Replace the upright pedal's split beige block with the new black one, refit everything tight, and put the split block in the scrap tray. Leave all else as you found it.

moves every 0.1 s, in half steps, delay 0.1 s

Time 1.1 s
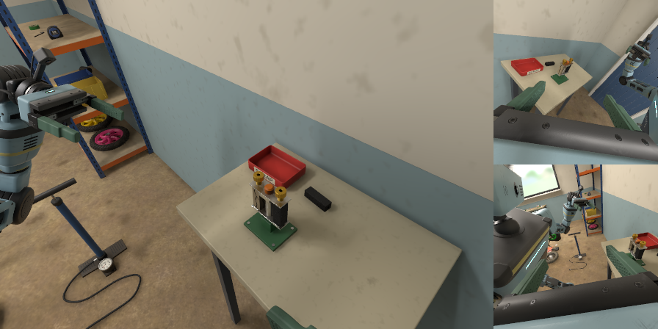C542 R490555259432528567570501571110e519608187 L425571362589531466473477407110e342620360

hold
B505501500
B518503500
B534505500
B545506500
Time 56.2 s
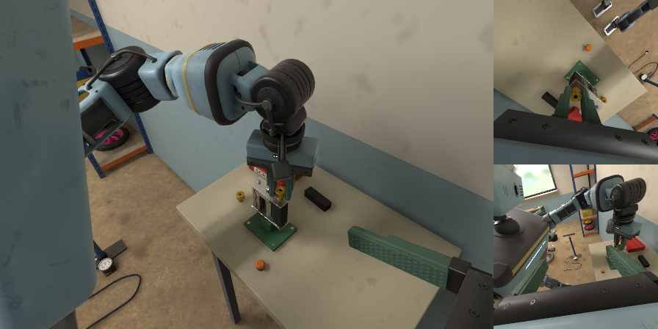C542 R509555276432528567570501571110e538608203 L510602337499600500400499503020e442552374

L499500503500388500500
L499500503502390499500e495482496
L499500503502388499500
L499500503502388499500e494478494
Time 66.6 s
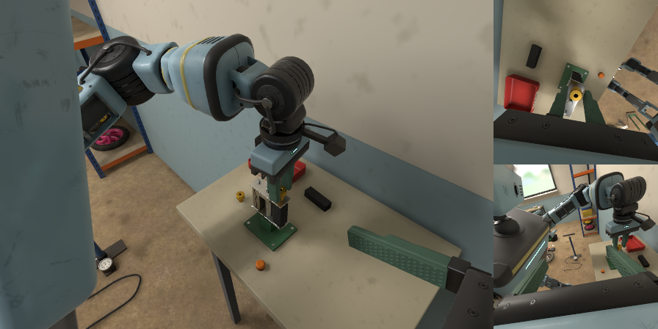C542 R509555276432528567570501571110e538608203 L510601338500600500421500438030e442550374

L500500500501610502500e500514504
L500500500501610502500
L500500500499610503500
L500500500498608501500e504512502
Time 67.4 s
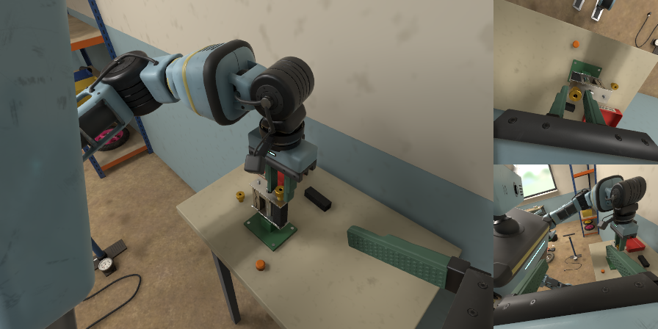C542 R509555276432528567570501571110e538608203 L510601338499600500447500585030e443556375

L500500500500604500500
L500500500500576500500
L500502500500542500470
L500500500500506500500
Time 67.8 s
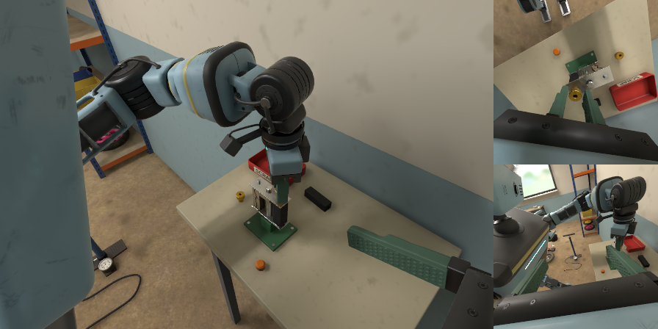C542 R509555276432528567570501571110e538608203 L510601338500600500501500600023e444558375

L500500500500476500500
L498500501500438500500e497490499
L498500501500406500500
L499500503500392500500
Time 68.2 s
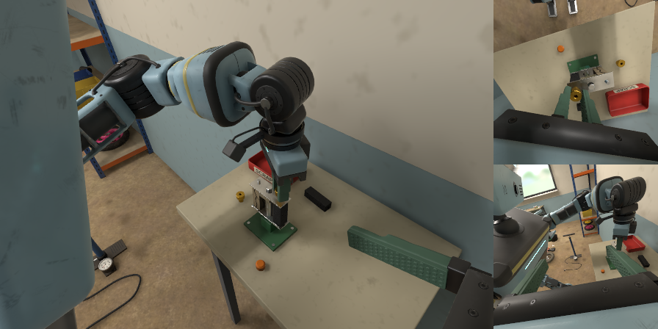C542 R509555276432528567570501571110e538608203 L510601337499600500460500592020e443557375

L499500503500390500500e498484497
L499500503500390500500
L499498503500388500500
L499498503502388499500e493480497
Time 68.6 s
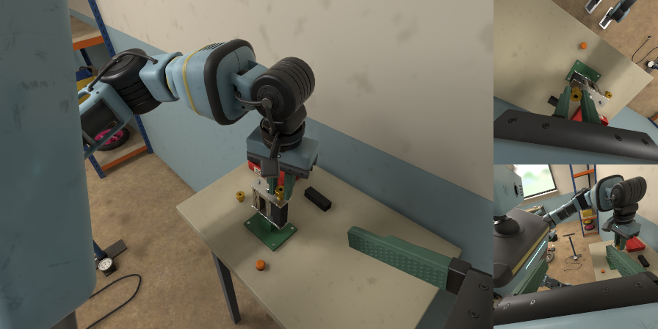C542 R509555276432528567570501571110e538608203 L510601337499600500405499532020e443554375

L499498503502390499500
L499498503502388499500
L499498503502390499500
L499498503501390497500e495480496
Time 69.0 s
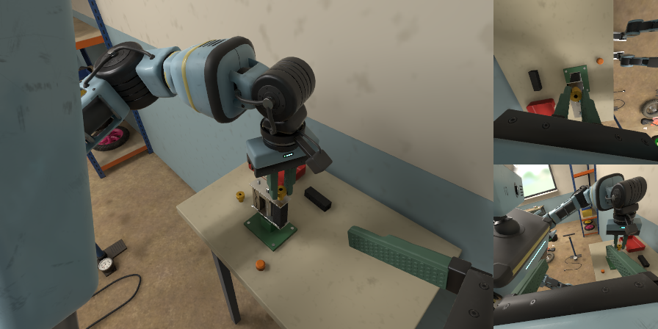C542 R509555276432528567570501571110e538608203 L510601337499600500413499451020e442551374

L498498501501388497500
L498498501502388499500
L498498501500390500500e496478493
L498498501500390500500
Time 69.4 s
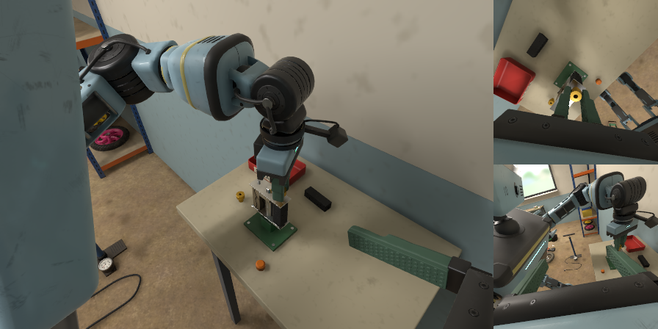C542 R509555276432528567570501571110e538608203 L510601338499600499478499402020e441546373

L498498501502390499500
L498498501500390500500
L498498501500390500500e497474488
L498498501500390500500
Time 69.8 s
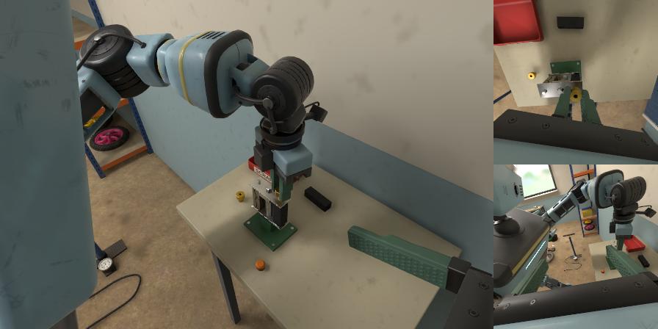C542 R509555276432528567570501571110e538608203 L510601338499600500566500424020e440542371

L500498500500390500500
L500498500500388500500
L500498500500390500500e496474486
L500498500502390499500
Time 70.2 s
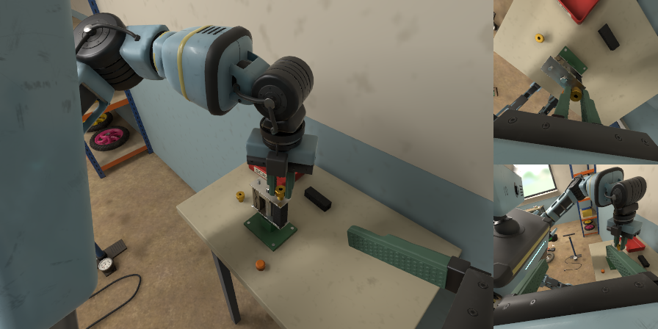C542 R509555276432528567570501571110e538608203 L510601338499600500600501499020e440537368

L500498500502390499500
L500498500499390498500
L500498500499398498500e495472482
L500498500500436500500
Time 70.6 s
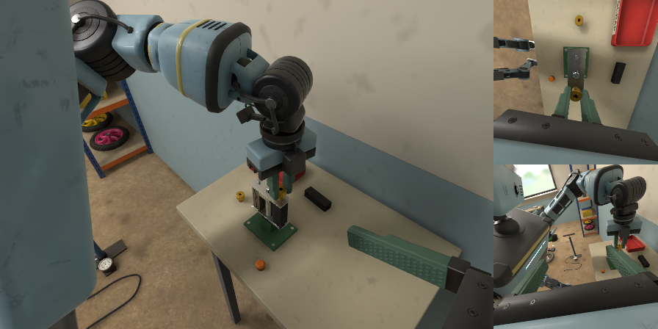C542 R509555276432528567570501571110e538608203 L510601338499600500573501569020e439532365

L500498500500478500500
hold
hold
L500498500502544499510
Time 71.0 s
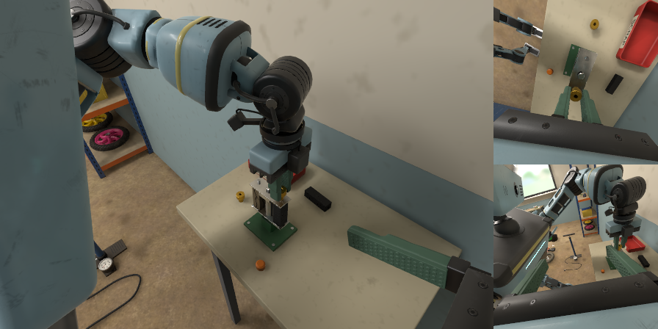C542 R509555276432528567570501571110e538608203 L510601338499600500570501572020e439531364

L500498500500588500500
L500498500500602500500
L500502500501602502500
L500500500501600502500
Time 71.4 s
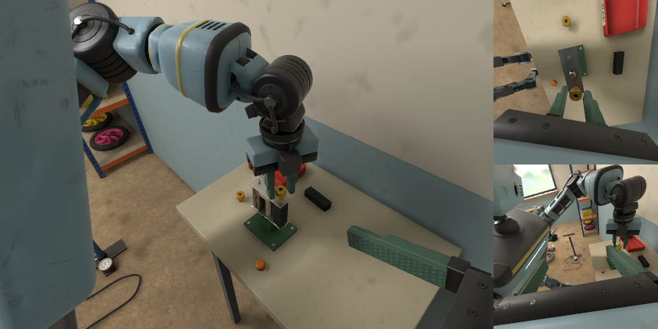C542 R509555276432528567570501571110e538608203 L510601338499600500600501509030e440536368

L500500500500600500500
L500502500500602500500e502518511
L500502500500604500500
L500500500500602500500
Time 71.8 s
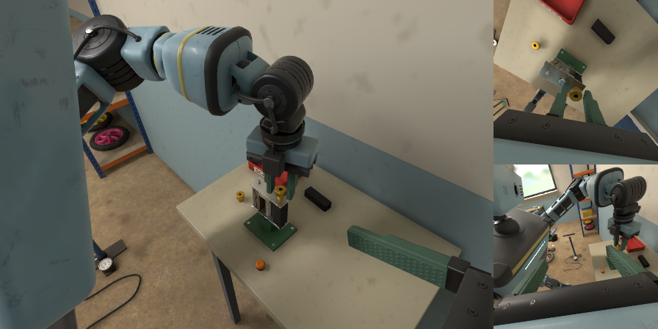C542 R509555276432528567570501571110e538608203 L510601338499600500571500429030e440541370

L498500501501602502500
L500500500500602500500e503514505
L500500500500600500500
L500500500500602500500
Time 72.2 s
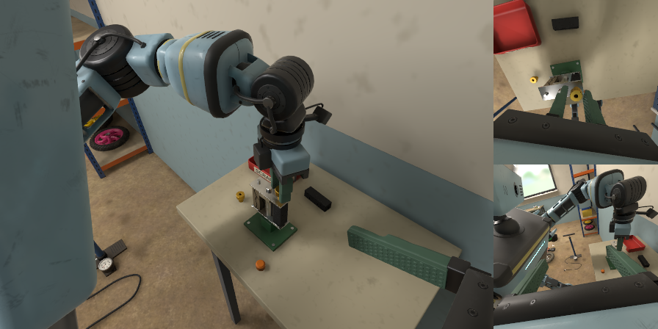C542 R509555276432528567570501571110e538608203 L510601338499600500511500401030e441544372

L500500500500604500500
L500502500500602500500
L500500500501602502500
L500500500501602502500e504512502
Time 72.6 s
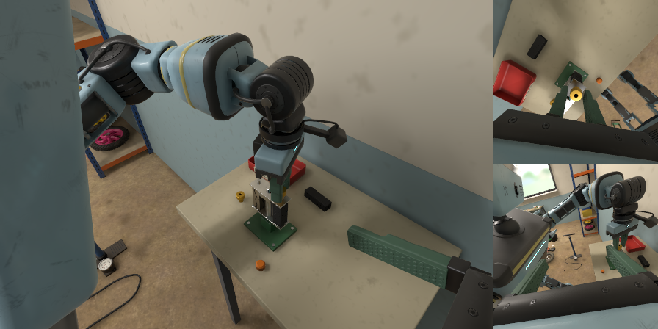C542 R509555276432528567570501571110e538608203 L510601338499600500438500421030e442549374

L500500500500602500500
L500500500500602500500
L500502500501602502500
L500500500501602502500e503508501
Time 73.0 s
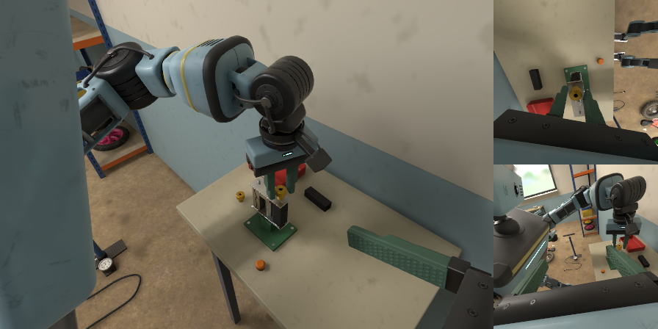C542 R509555276432528567570501571110e538608203 L510601338499600500401499487030e442552374

L500500500500602500500
L500500500500602500500
L500500500499596503500
L500500500499570503500
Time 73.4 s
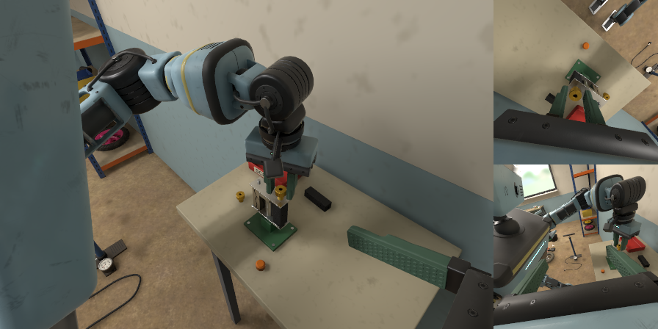C542 R509555276432528567570501571110e538608203 L510601338499600500419499559030e443555375

L500500500500540500470
L500500500500508500500
L500500500500478500500
L498500501500440500500e494484499
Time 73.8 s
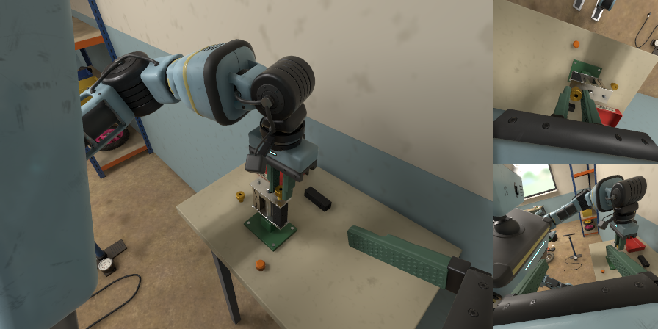C542 R509555276432528567570501571110e538608203 L510601337499600500425500567020e443556375

L498500501500412500500
L498500501500400500500
L498500501502396499500
L498498501502396499500
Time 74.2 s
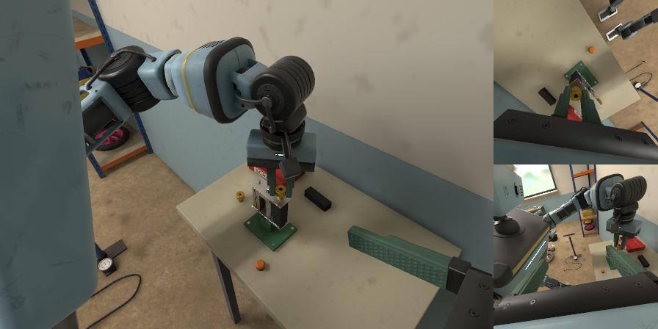C542 R509555276432528567570501571110e538608203 L510601338499600500400499491020e443553374

L498498501500398500500e495480496
L500498500499398498500
L500498500499398498500
L500498500500400500500
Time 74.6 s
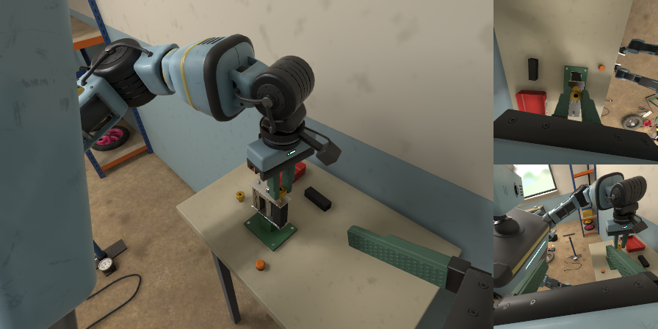C542 R509555276432528567570501571110e538608203 L510601338499600500428499431020e442549374

L500496500502398499500
L500496500502398499500e492480495
L500496500502398499500
L500496500502398499500e495476492
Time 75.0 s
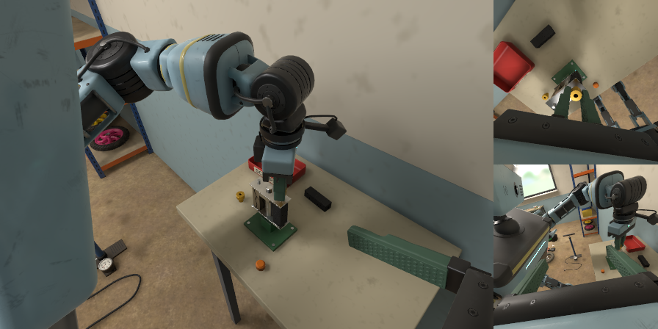C542 R509555276432528567570501571110e538608203 L510601338499600500497500400020e441546372

L500496500501398497500
L501496502502398499500
L501494502500398500500e495476489
L501494502499398498500
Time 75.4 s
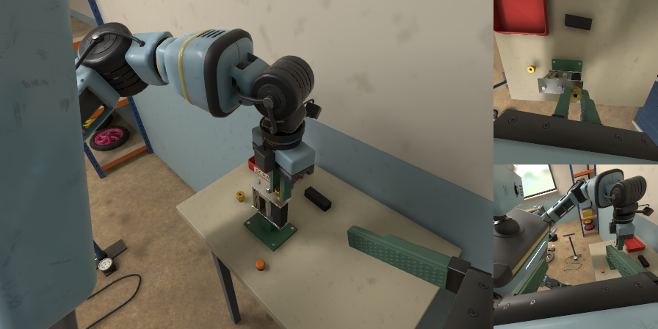C542 R509555276432528567570501571110e538608203 L510601337499600500567501426020e440541371

L501494502502396499500
L501494502502398499500
L501494502501398497500e494472487
L500498500500398500500
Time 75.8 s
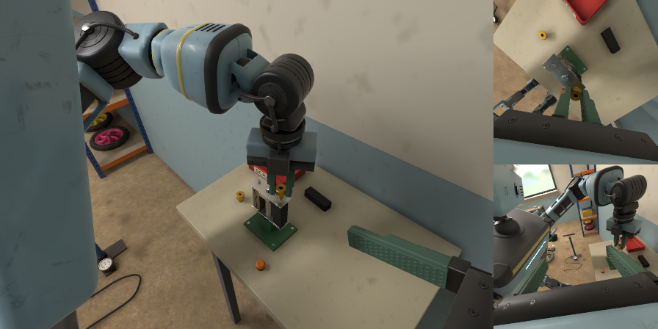C542 R509555276432528567570501571110e538608203 L510600338499600500600501495020e439536368

L500498500500396500500
L500500500500398500500
L500500500500406500500
L500498500500442500500
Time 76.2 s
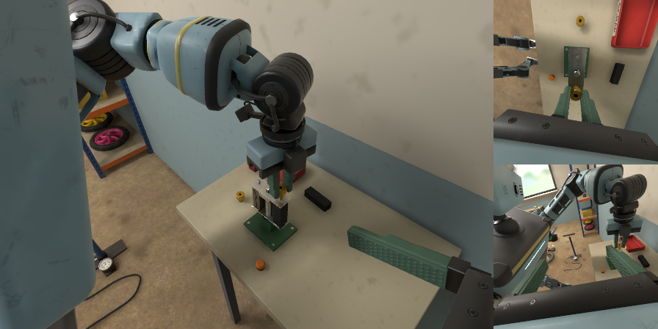C542 R509555276432528567570501571110e538608203 L510600338499600500572501569020e439532365

hold
hold
L498500501500500500500
hold
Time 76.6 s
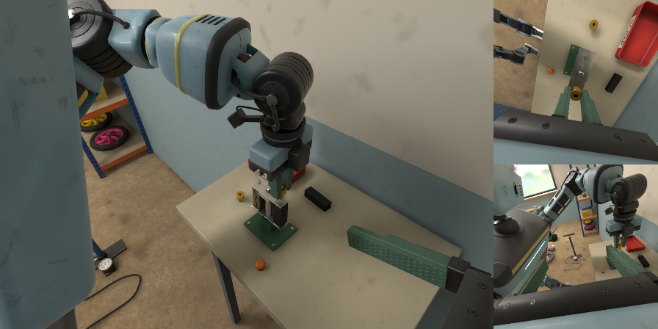C542 R509555276432528567570501571110e538608203 L510600338499600500570501572020e439531365

L500498500
L500486500
L501476497500504500500
L503474482500520500500
L505486463500542500500e509494485
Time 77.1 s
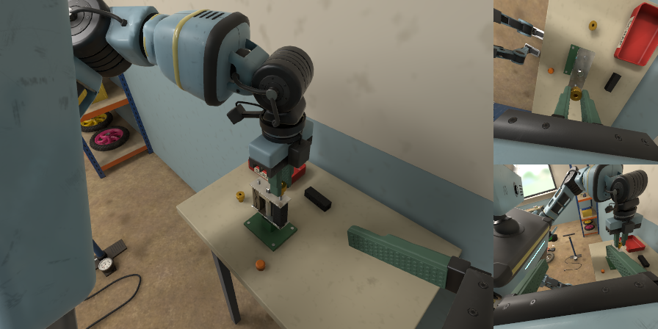C542 R509555276432528567570501571110e538608203 L510596337499600500572501569020e439530364

L508520452500568500500
L507554448500586500500
L508572452500594500500
L509578454502596499500
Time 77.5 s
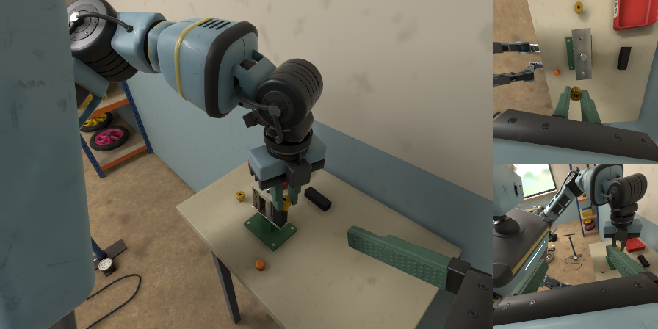C542 R509555276432528567570501571110e538608203 L512603327499600500598501521020e445536362

L509580454502596499500
L506580454500596500500
L506572461500588500500
L505560471500574500500e525538491
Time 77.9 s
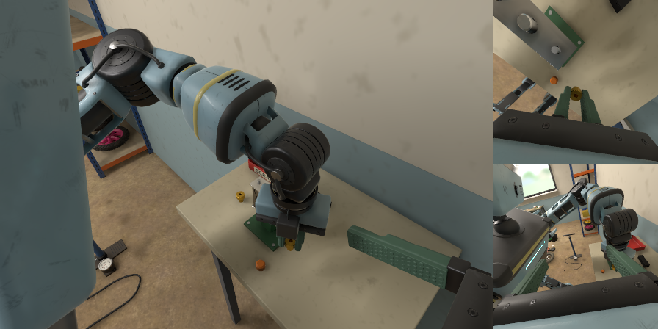C542 R509555276432529567570501571110e538608203 L513620317500600500587500451020e453548361

L504544481500546500500e516524492
L501532490
L500526496
L500524500
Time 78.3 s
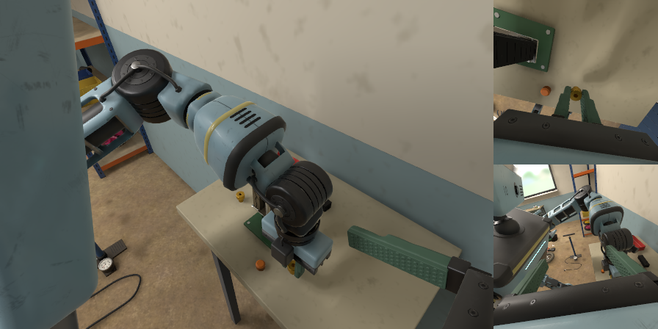C542 R509555276432528567570501571110e538608203 L514629313500600500570500428020e456552360

L500524500
L500520500
L501510502
hold
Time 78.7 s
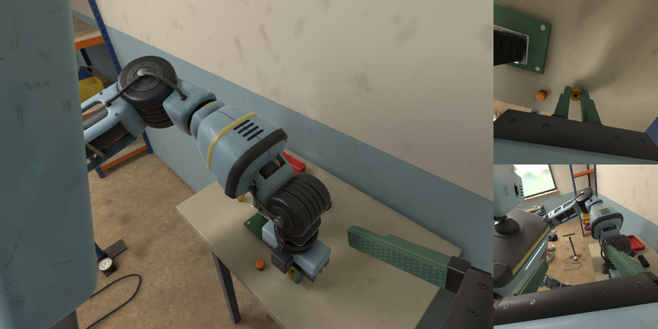C542 R509555276432528567570501571110e538608203 L514633313500600500570500429020e457554360

L501506502
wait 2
L501502502
L501500502500500500516
hold
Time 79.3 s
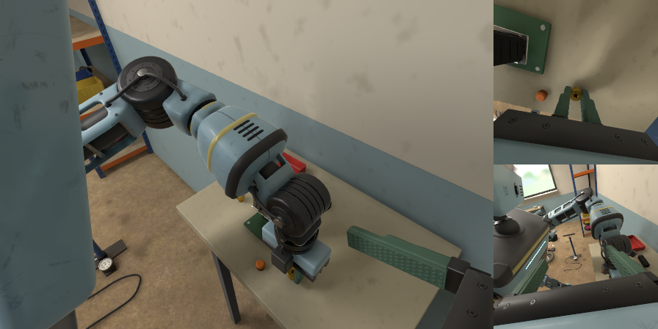C542 R509555276432528567570501571110e538608203 L514633313500600500570500429022e457554360

hold
hold
L500496500
L500486500
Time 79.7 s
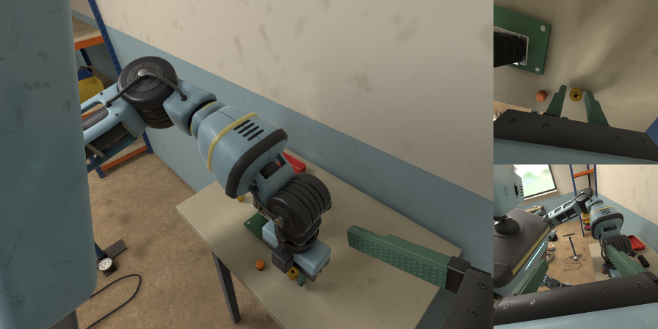C542 R509555276432528567570501571110e538608203 L514633313500600500570500429036e457554360

L500470500500500500540
L498454501500500500540
L495440503502500499540
L496428509508502490540
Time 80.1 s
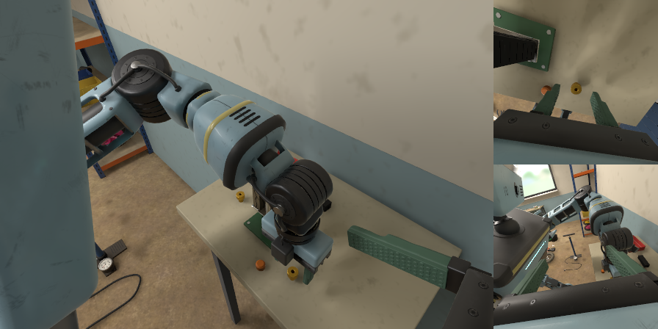C542 R509555276432528567570501571110e538608203 L514624313500600500570500429073e455549360

L496418517516504480534
L493408523521504477500e457426499
L488406534523504476500
L478422552523504476500e441454526
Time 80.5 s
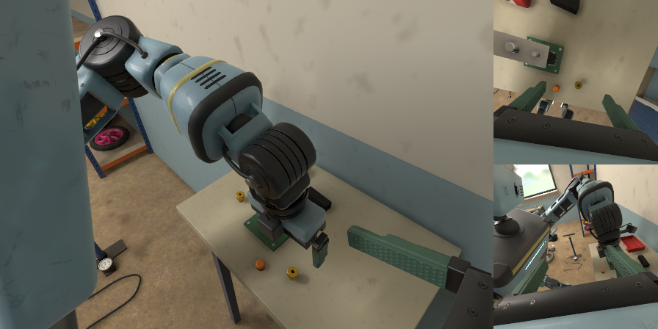C542 R509555276432528567570501571110e538608203 L512604319517597515568499426107e445534361

L468448568523504476500e439494553
L462472581523502476500e436518567
L460490582520502480500e437526564
L470498562513502487500e453528549
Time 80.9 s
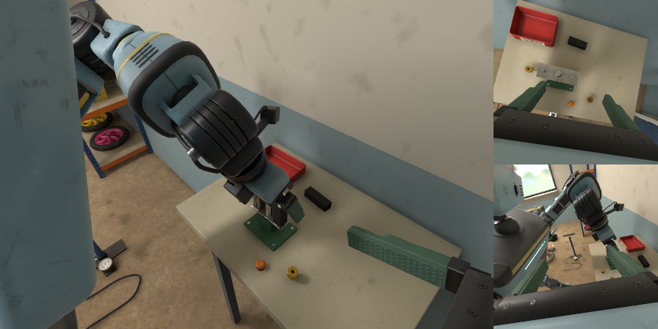C542 R509555276432528567570501571110e538608203 L504597335534589529566499424107e431536374

L482500535507502493500e473522529
L494500516505500497500
L497500507
hold
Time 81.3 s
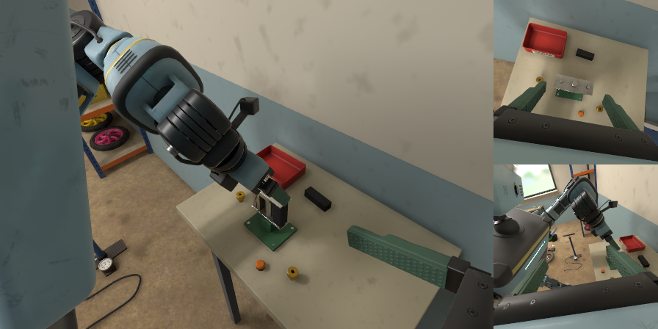C542 R509555276432528567570501571110e538608203 L502596340538587532565500424107e427539378

L498500501500500500500
hold
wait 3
L502502499
hold
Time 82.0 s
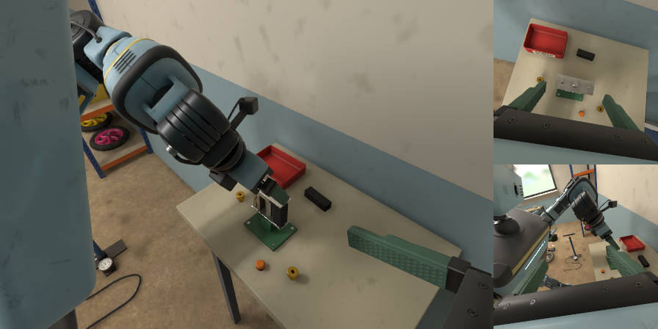C542 R509555276432528567570501571110e538608203 L502596340538587532565500424107e427539378

L500502500
hold
hold
L503508505
L507518507
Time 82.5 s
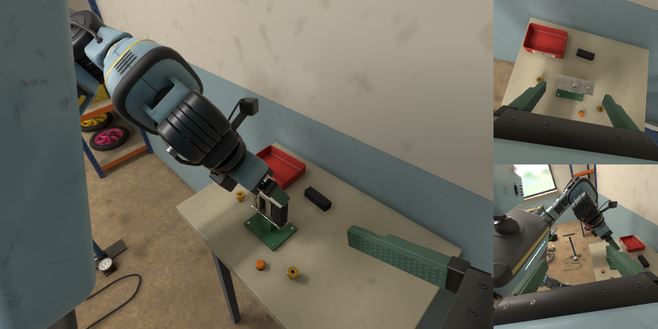C542 R509555276432528567570501571110e538608203 L502597341538587532565500424107e427539378

L511524510
L512526511501500502500
L511524510
L510522508
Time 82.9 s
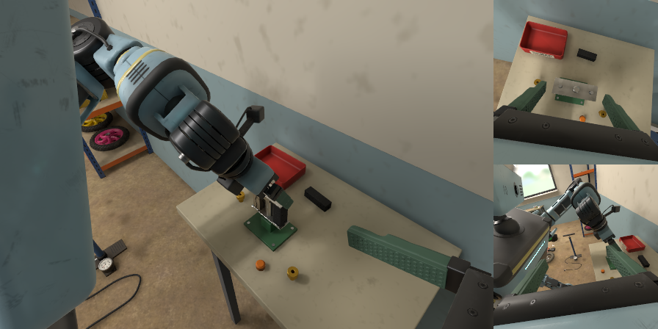C542 R509555276432528567570501571110e538608203 L504603343537587533565501424107e429542379

L508520509
L507514507
L502506503
L500502500
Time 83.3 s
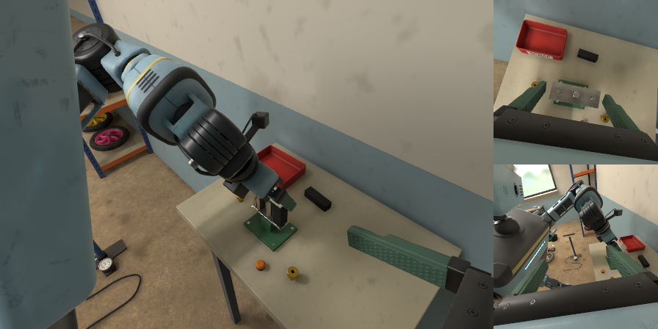C542 R509555276432528567570501571110e538608203 L506606344537587533565501424107e430544379

hold
L500500500500500500460
L500502500500500500460
L500502500500500500460
L500502500500500500460
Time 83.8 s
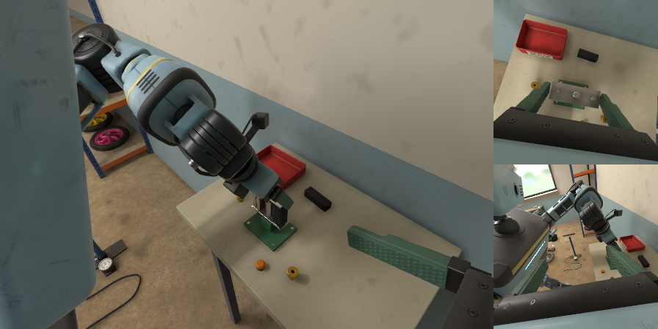C542 R509555276432528567570501571110e538608203 L506606344537587533565501424089e430544379

L500502500498500501490
L500502500498500501490
L500502500500500500490
hold
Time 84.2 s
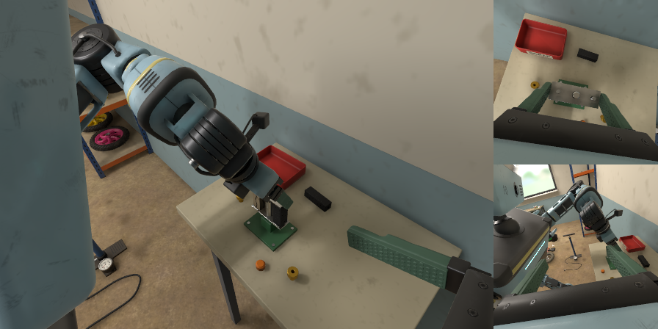C542 R509555276432528567570501571110e538608203 L506606344537587532565500424089e430545379

hold
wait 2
L500490500
L500476500
L500464500e491478494
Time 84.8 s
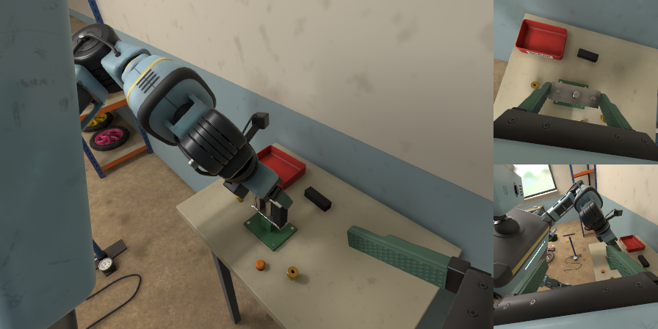C542 R509555276432528567570501571110e538608203 L506605344537587532565500424089e430544379

L498460501
L489464505500496500500
L476470511500494500500
L449482521498488501500
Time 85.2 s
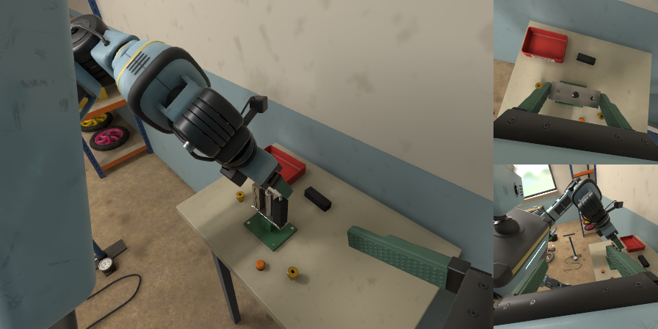C542 R509555276432528567570501571110e538608203 L504597345537587533566500425089e426540379

L424494529498480501500e447510529
L408508537498474501500e438526537
L404522540500472500500
L415550535500470500500
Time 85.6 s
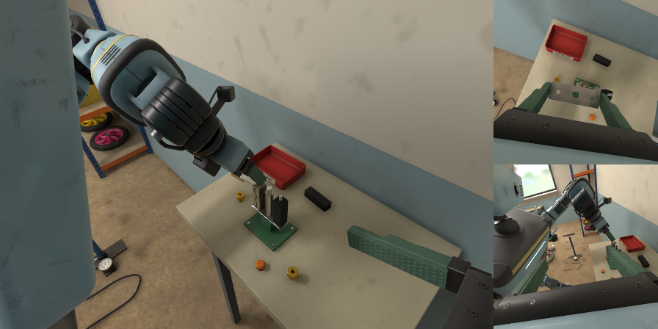C542 R509555276432528567570501571110e538608203 L485597353530587538579500439089e412544386

L435578527501468502500
L456596521501470502500e502540515
L469602515502472499500e516542511
L478594510502476499500e523538507
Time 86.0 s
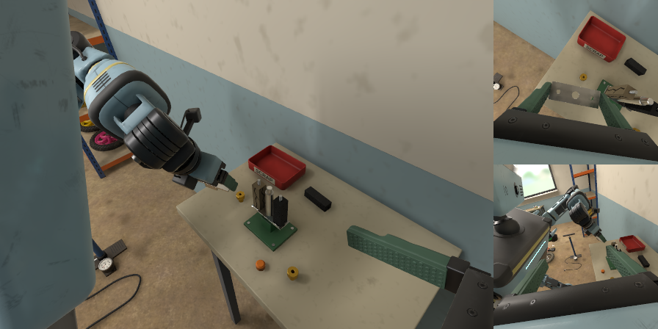C542 R509555276432528567570501571110e538608203 L474614358522587544590500456089e411552390

L483576506502480499500
L490554504502488499500
L496536500
L498526501
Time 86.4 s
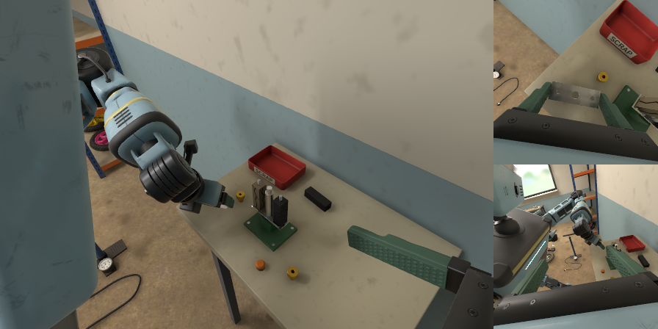C542 R509555276432529567570501571110e538608203 L471629359517586548594500467089e415559390

L500524500
L500524500
L500522500
L500512500
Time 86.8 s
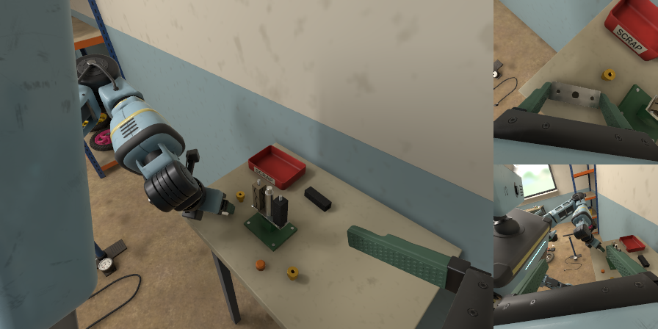C542 R509555276432528567570501571110e538608203 L471635359517586548594500467089e416562391

hold
hold
L500506500498500501517
hold
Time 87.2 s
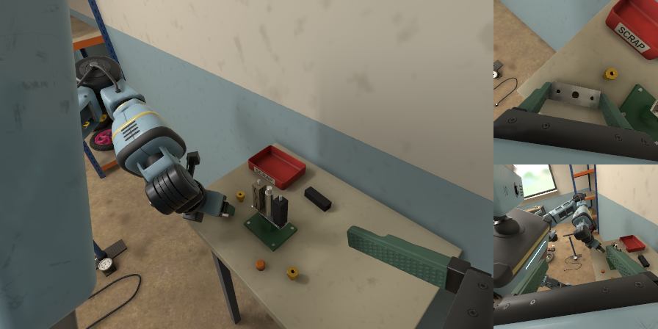C542 R509555276432528567570501571110e538608203 L471635359516586548594501467099e417562391

hold
hold
L500498500
L498486497
L498470494499502498460e492478498
